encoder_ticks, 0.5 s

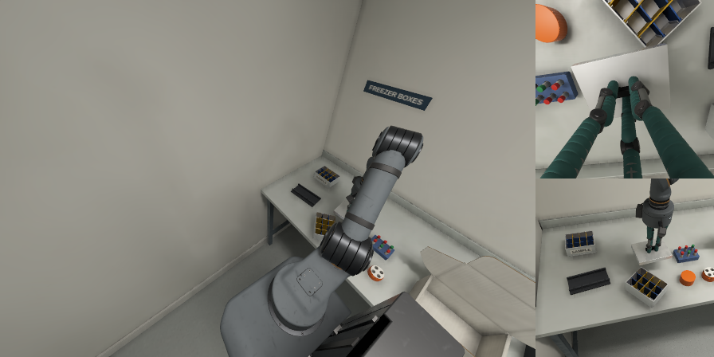R joints 87 -19 41 106 -10 37 -26, 206 -503 119, 0 -1 -100, 78 63 0, 19. Torso joints 824. Base. Camera 7 124 860, 59 -38 -71, -54 -84 0
3038,1834,2519,3258,1939,2467,1749,19,824,0,0,2048

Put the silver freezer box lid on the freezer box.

2944,1878,2437,3474,1979,2319,2279,0,824,0,0,2048
